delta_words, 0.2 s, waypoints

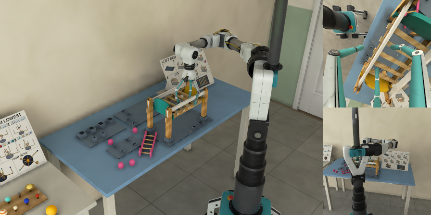R 152 1094 1876, -1 100 -2, -71 1 71, 95, tips 0 -52 200, 46 27 200, -48 28 200. Base. Camera 1296, 0 52 85, 100 0 0

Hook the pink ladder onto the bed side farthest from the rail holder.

R open 4t500497500i502501500m499500500 B500500500
